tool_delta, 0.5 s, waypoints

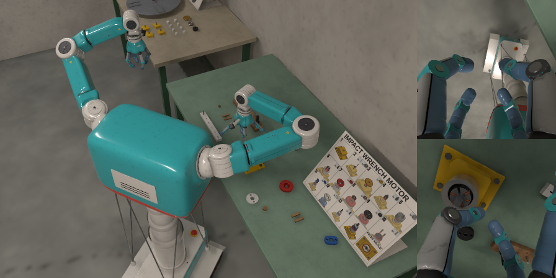R 129 1178 1129, -1 100 -2, -10 2 100, 10, tips 0 -12 123, 94 0 110, 0 12 123, -92 0 112. L -332 997 1404, 1 100 0, 87 -1 49, 43, tips 0 28 123, 28 0 123, 0 -28 123, -29 0 123. Base. Camera 1329, -1 73 68, 100 2 0

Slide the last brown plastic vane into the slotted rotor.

R555607519500499419501t500501500i502500498m500500500r496500496 L500500500500500500501t500500500i500500500m500500500r499500500 B500500500
